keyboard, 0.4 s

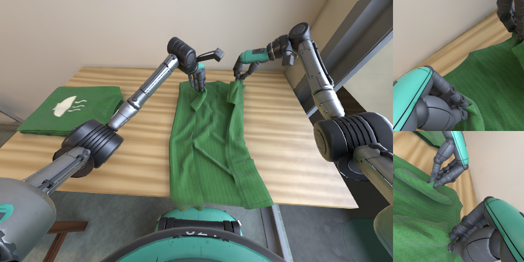R 179 337 513, -20 97 13, -92 -24 31, 0, tips 15 38 125, 22 51 126, 4 49 126, -12 47 122, -28 49 110. L 22 365 485, 17 99 -3, -17 0 -99, 0, tips 13 -40 125, 22 -51 126, 3 -51 127, -12 -47 122, -27 -49 110. Base. Head 3 46. Camera 1248, -1 82 57, 100 1 0

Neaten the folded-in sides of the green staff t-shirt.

R> d5 L> d14 f3 s2 i1 e2 j4
